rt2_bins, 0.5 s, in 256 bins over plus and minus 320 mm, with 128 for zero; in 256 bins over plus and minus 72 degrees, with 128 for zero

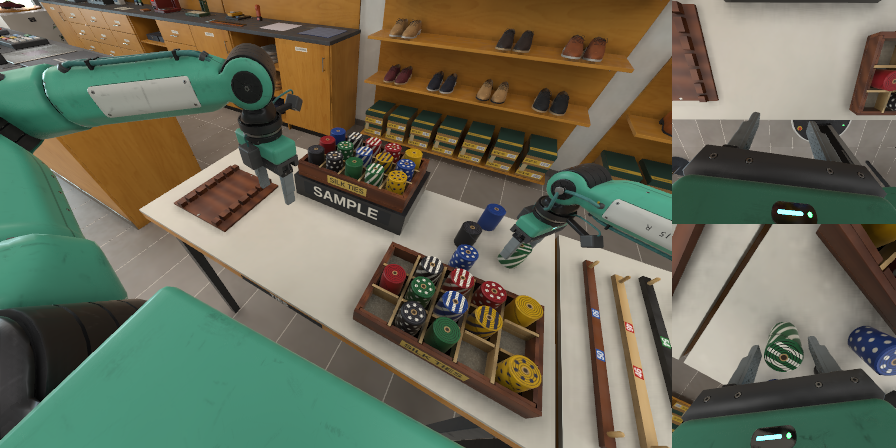R 667 -220 55, 0 0 -100, -73 68 0, 69. L 430 319 235, 0 0 -100, -26 -97 0, 70. Base. Camera 127 35 563, 61 29 -74, 43 -90 0

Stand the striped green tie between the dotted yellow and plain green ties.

0 128 128 128 128 128 128 171 128 128 128 128 128 128 94 128 128 128
